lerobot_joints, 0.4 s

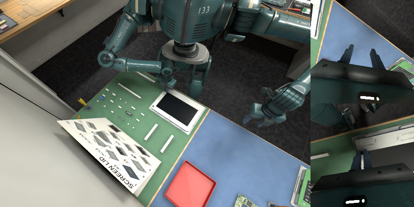R joints 59 24 -106 125 -129 85 -56, 225 -47 30, 0 0 -100, 30 95 0, 8. L joints 103 84 -114 115 -93 80 -147, 365 400 172, 0 0 -100, -4 100 0, 50. Torso joints 458. Base. Camera 719 87 802, -43 -19 -88, -33 94 -4
{"right_j1.pos": 59.1, "right_j2.pos": 23.8, "right_j3.pos": -105.7, "right_j4.pos": 124.7, "right_j5.pos": -129.3, "right_j6.pos": 85.1, "right_j7.pos": -55.6, "right_grip.pos": 8, "left_j1.pos": 103.0, "left_j2.pos": 83.7, "left_j3.pos": -113.7, "left_j4.pos": 114.9, "left_j5.pos": -93.4, "left_j6.pos": 79.6, "left_j7.pos": -146.5, "left_grip.pos": 46, "t1.pos": 457.9, "forward.pos": 0.0, "left.pos": 0.0, "turn_left.pos": 0.0}

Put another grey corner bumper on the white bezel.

{"right_j1.pos": 59.1, "right_j2.pos": 23.8, "right_j3.pos": -105.7, "right_j4.pos": 125.3, "right_j5.pos": -129.8, "right_j6.pos": 85.5, "right_j7.pos": -54.6, "right_grip.pos": 21, "left_j1.pos": 103.1, "left_j2.pos": 83.7, "left_j3.pos": -113.6, "left_j4.pos": 114.9, "left_j5.pos": -93.4, "left_j6.pos": 79.7, "left_j7.pos": -146.5, "left_grip.pos": 46, "t1.pos": 457.5, "forward.pos": -0.1, "left.pos": 0.1, "turn_left.pos": 0.0}
